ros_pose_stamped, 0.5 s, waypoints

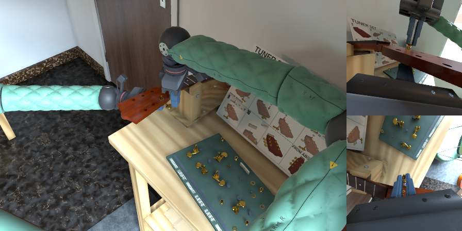R 734 42 1031, -1 -1 -100, -99 -15 1, 9. L 744 108 973, 6 -98 17, -100 -6 0, 0. Base. Camera 73 -295 1719, 62 33 -71, 46 -89 -1
right_pose: {position: {x: 0.7343, y: 0.0425, z: 1.0309}, orientation: {x: 0.758, y: -0.652, z: -0.001, w: 0.005}}
right_gripper: {position: 0.0092}
left_pose: {position: {x: 0.7439, y: 0.1082, z: 0.9731}, orientation: {x: 0.470, y: -0.443, z: 0.557, w: 0.522}}
left_gripper: {position: 0.0000}
base: {forward: 0.0000, left: 0.0000, turn_left: 0.000}

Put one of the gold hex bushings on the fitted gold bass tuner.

right_pose: {position: {x: 0.7430, y: 0.0994, z: 1.0453}, orientation: {x: 0.797, y: -0.604, z: -0.001, w: -0.001}}
right_gripper: {position: 0.0000}
left_pose: {position: {x: 0.7437, y: 0.1079, z: 0.9765}, orientation: {x: 0.471, y: -0.440, z: 0.557, w: 0.524}}
base: {forward: 0.0000, left: 0.0001, turn_left: 0.000}
